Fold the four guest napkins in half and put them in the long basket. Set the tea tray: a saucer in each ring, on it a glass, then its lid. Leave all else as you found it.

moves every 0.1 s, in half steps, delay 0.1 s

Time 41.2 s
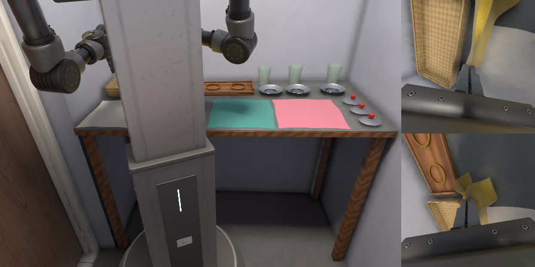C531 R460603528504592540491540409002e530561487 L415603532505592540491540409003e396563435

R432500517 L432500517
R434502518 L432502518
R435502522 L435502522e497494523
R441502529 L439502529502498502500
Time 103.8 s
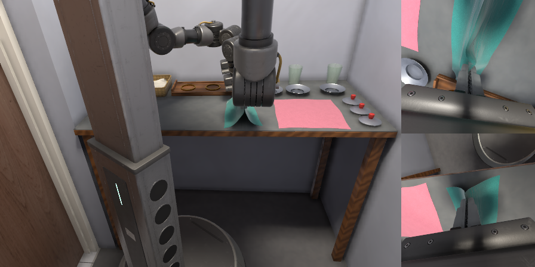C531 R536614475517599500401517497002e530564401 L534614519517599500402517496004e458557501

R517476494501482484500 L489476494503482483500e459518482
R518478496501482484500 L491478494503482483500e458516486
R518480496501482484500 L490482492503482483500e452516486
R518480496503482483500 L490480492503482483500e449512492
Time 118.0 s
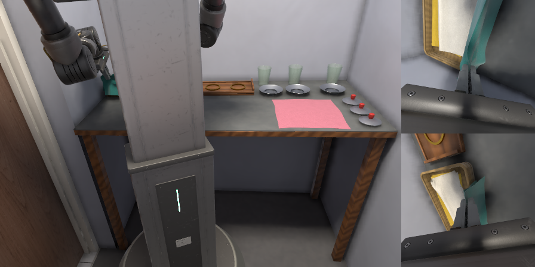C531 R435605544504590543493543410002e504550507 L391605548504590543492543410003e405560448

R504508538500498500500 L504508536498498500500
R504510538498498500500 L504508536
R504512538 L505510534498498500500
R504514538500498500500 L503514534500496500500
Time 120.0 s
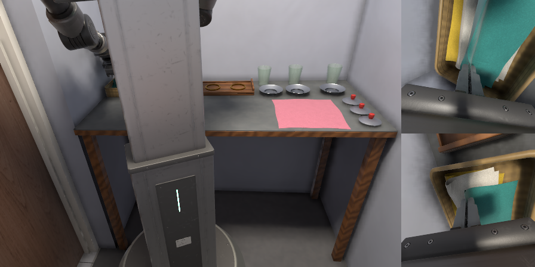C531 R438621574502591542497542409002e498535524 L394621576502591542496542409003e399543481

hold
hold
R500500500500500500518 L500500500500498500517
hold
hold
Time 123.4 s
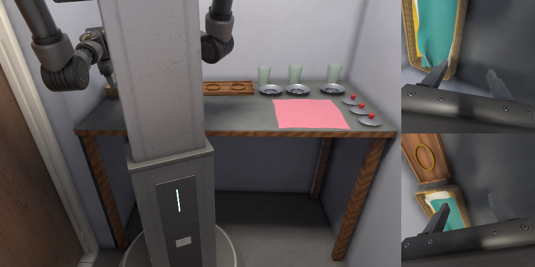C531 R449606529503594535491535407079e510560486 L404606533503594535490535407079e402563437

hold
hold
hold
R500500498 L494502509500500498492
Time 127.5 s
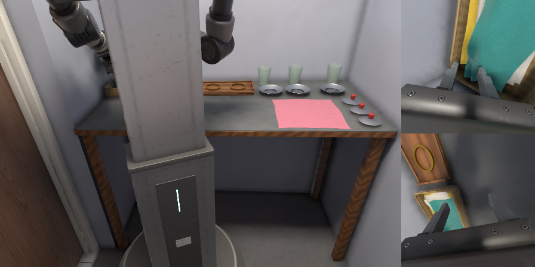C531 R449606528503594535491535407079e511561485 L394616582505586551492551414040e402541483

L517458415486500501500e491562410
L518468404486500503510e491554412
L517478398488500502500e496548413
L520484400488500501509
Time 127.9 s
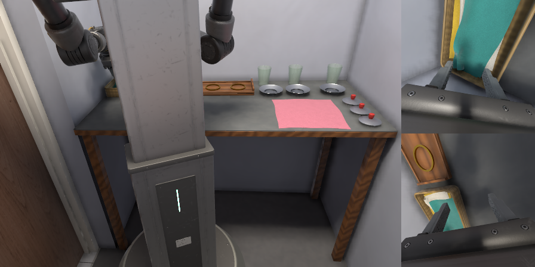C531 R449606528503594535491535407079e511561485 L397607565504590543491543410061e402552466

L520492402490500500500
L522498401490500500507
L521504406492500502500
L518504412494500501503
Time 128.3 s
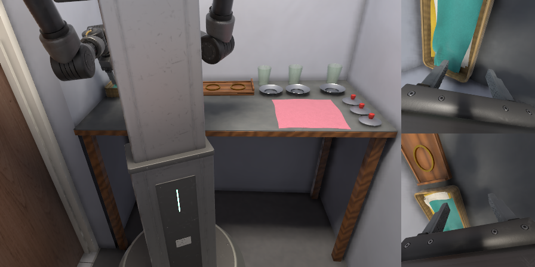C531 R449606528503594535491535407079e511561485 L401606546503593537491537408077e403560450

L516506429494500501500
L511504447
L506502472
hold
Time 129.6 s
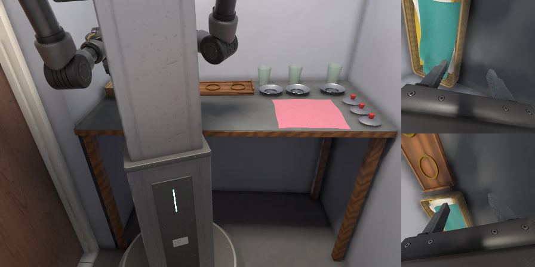C531 R455606530505594534485535407079e514561484 L410606537505594534485534407080e403563441

R502500502 B505500453
L502500500 B506500447
B507500440
L502500500500502500500 B508500434
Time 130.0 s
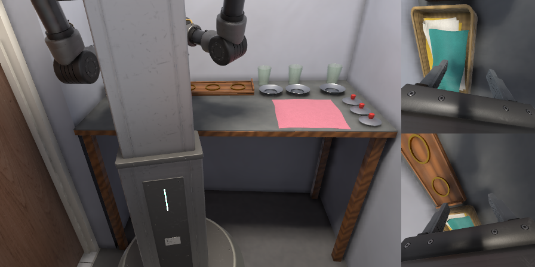C531 R469606533510594533472535410079e521561479 L426606546510594533473534410080e405563451

B508499431
B508499426
B508499422
B509499418
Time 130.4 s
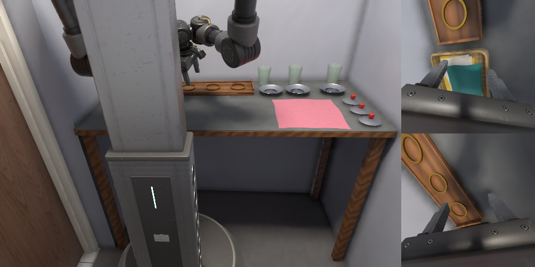C531 R491606533516594531455535418079e530561470 L451607555516594530454534418080e411563465

B510499416
R502500500 L502500500 B510499414
R502500500 B510499412
B510499411
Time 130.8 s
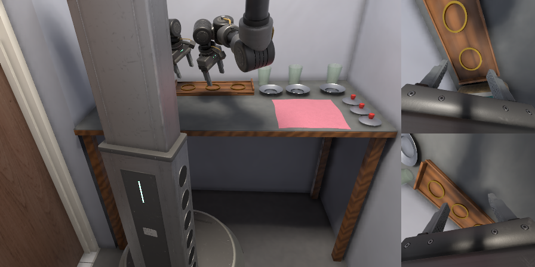C531 R516606528523594526436535431079e538561458 L483607558523594525436534431080e422563481

B510499411
B510499409
B510499411
B510499411
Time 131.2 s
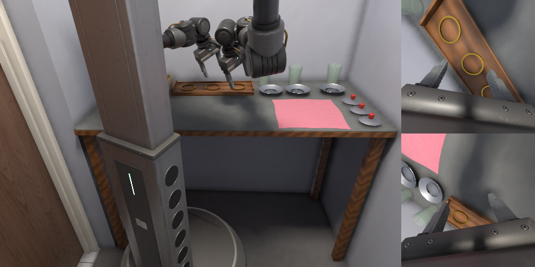C531 R540606516529594519421535449079e544561442 L516606554529594519421534450080e437563494

B509499415
B509499417
B509499422
B509499424
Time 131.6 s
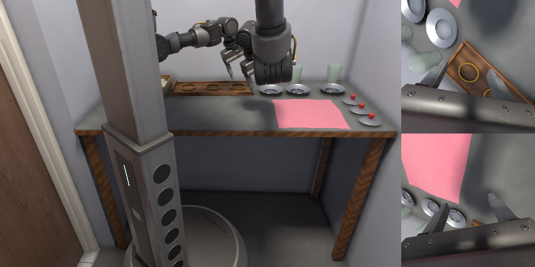C531 R559606499533594512411535470079e545561426 L545607542532594511411534470080e455563503

B508499428
B507499433
B507499438
R498498500 L498498500 B506499444
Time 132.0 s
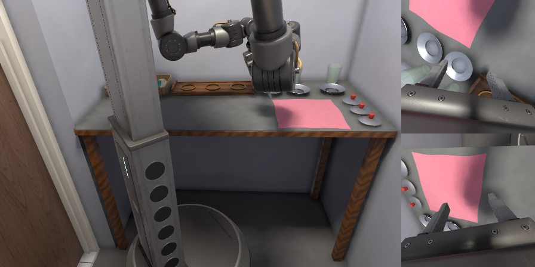C531 R573606480534594504407535491079e543561410 L569607525534594504406534491080e474563507

B506499450
R498500502 B505499455
B504499462
B503499470
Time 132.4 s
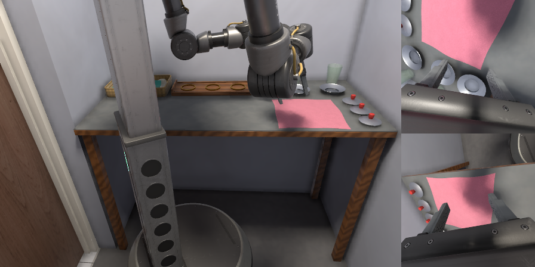C531 R579606468535594499406535503079e540561403 L580606513534594499406534503080e484563508

L498500500 B503499476
B502499484
R498500502 L498500502500498500500 B501499491
hold
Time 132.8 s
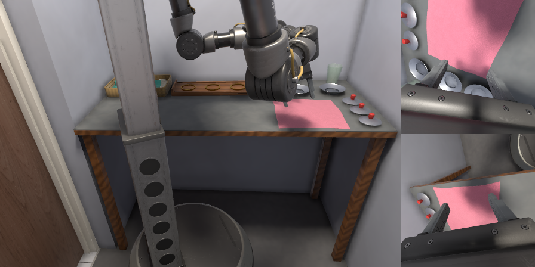C531 R581606463535594498406535507079e539561400 L584606508534594498406534508080e488563507

hold
hold
hold
hold
R511510504500500508500 L513510503500500508500 B500500500
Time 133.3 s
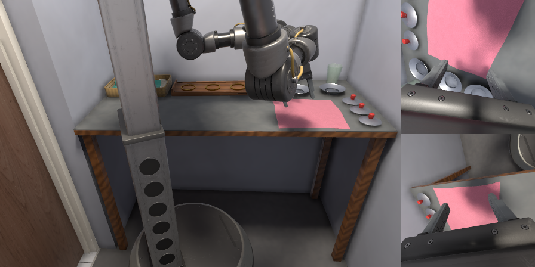C531 R581606463535594498407535508079e539561400 L584606508534594498406534507080e489563508

R524522509501502516500 L526522509501502514500
R540534516501502522500 L544532515501502522500
R549540518501502526500 L549540518501502526500
R551544518502502528500 L553542517502502528500
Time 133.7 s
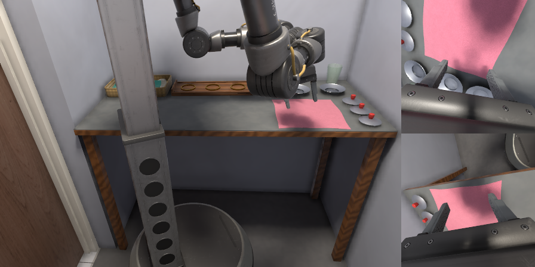C531 R584609464527596498404527508079e542559403 L588610509526596498404527508080e497561508

R546546517504504530500 L551544518504504528500
R543548518503502526500 L548546516503504526500
R538552516503502524500 L542550514503502524500
R529554510503500516500 L527554511501502516500
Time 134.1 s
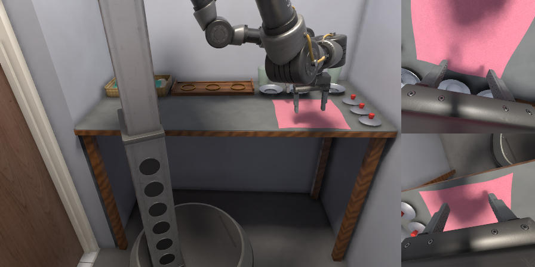C531 R594620468506600499401506510079e558551411 L600620513506600500401506510080e522550511

R515554505502502510500 L516554507500502510500
R504546499 L503548503
R500534500 L500534500
R498518498 L496520499
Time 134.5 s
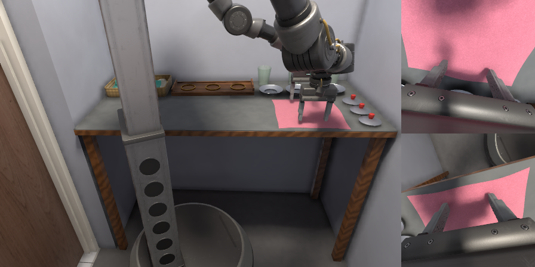C531 R598629469499600500401500511079e562548413 L603629514499600500401500511080e531544511

hold
R500502500
R500500500
hold
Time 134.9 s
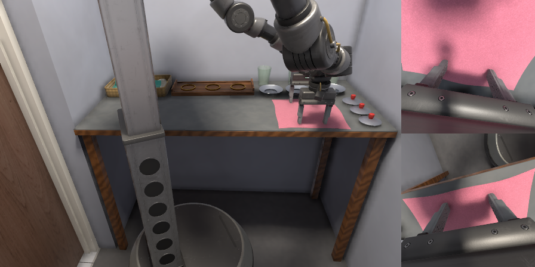C531 R598631469500600500401500511079e562547413 L602631514500600500401500511080e533542511

R500500500 L500500500
R500504500 L500504500
R500506500 L500506500
R500508500 L500508500
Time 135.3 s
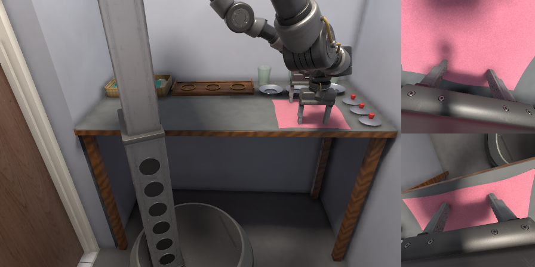C531 R598631469500600500401500511079e562547413 L602631514500600500401500511080e533542511

R500508500 L500508500
R500508500 L500510500
hold
L500508500
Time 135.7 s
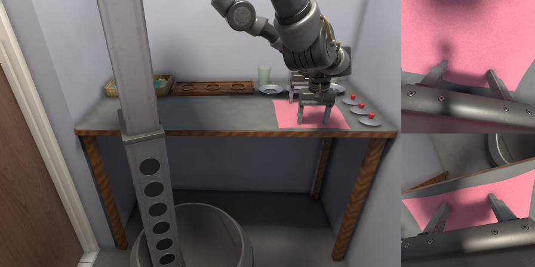C531 R598632469500600500401500511079e563547413 L603632514500600500401500511080e535541512

hold
hold
R500508500500500500494 L500508500500500500493
hold
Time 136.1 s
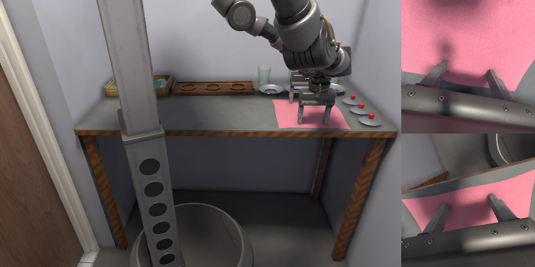C531 R598632469500600500401500511079e563547413 L603632514500600500401500511080e534541512

R500506500 L500506500
L500506500500500500490
R502506500500500500494 L500506500500500500494
L498508500500500500504
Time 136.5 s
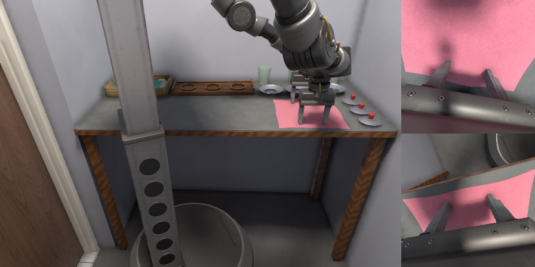C531 R598632469500600500401500511069e563547413 L603632514500600500401500511066e534541511

R500506500500500500493 L498508500500500500497
hold
hold
hold
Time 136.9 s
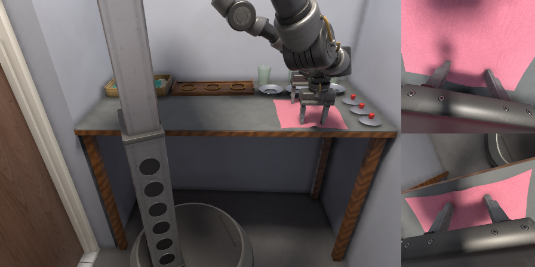C531 R598632469500600500401500511063e563547413 L603632514500600500401500511065e534541511

R500506498500500500495 L498508500498500500493
hold
R502506500500500500494 L498508500500500500494
R502508500
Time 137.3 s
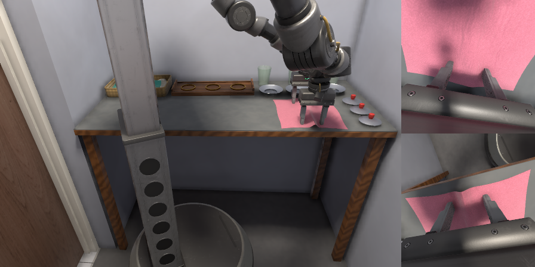C531 R597632469500600500401500511059e563547413 L603632514500600500401500511059e534541511

R502508500500500500494 L498508500500500500494
R502506500
R502506498500500500493 L500508500500498500493
hold
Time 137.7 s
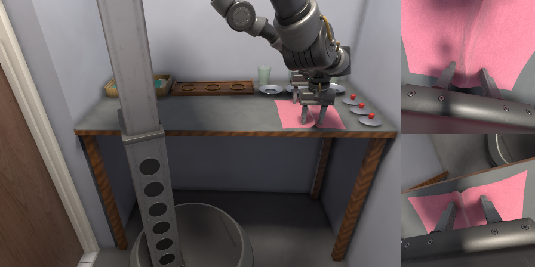C531 R597632469500600500401500511049e563547413 L602632514500600500401500511049e534541511

R502506498500500500495 L500510500500500500495
R502508498
R502508500500500500493 L498508500498500500492
hold
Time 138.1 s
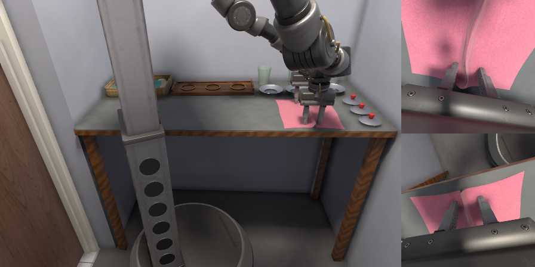C531 R597632469500600500401500511039e563547413 L603632514500600500401500511040e534541511

R502506500500500500495 L500508502500500500495
hold
R502506498500500500493 L500508502500500500493
R502508498
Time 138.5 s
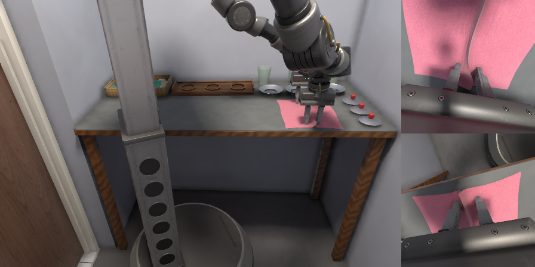C531 R597632469500600500401500511029e563547413 L603632514500600500401500511029e534541511

R502508498500500500495 L498506500500500500495
hold
R502506498500500500493 L498508500500500502493
hold
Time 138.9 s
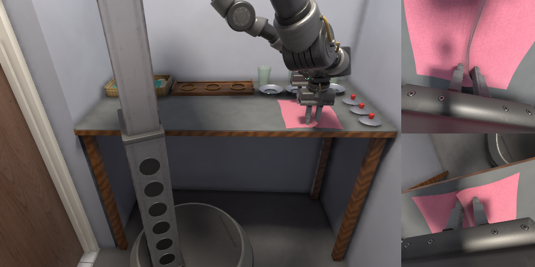C531 R597632469500600500401500511020e563547413 L603632514501600500401501511019e534541511

hold
R502502500 L502502500500500500500
hold
hold
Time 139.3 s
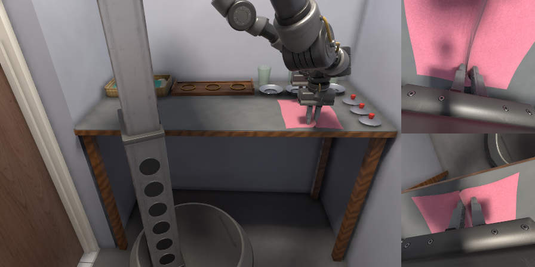C531 R597632469500600500401500511013e562547413 L603632514500600501401500511013e534541511

R502502500500500500503 L500502500500500500503
hold
hold
hold
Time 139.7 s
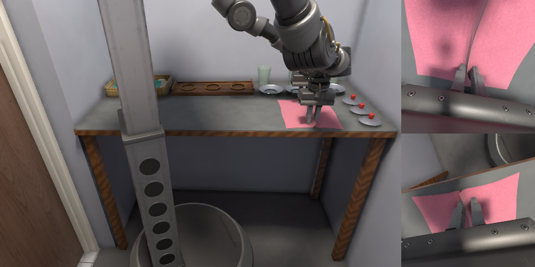C531 R597632469500600500401500511014e562547413 L603632514500600501401500511015e534541511

R500502500500500500497
R500502500500500500492 L500502500500500500493
R500504500500500500492 L500504500500500500493
R500504500500500500493 L500504500500500500493
